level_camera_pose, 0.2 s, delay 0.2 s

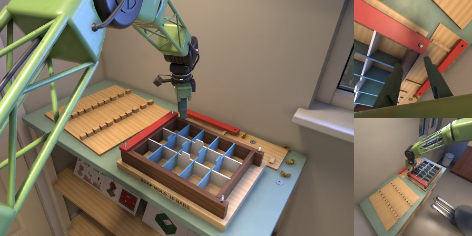R 32 526 834, 5 100 7, -14 -6 99, 44. Base. Camera 632, 1 55 84, 100 -3 0
R508632459505600507486494599044 B500500500

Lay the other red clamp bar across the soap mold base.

R523635470508599512530486594044
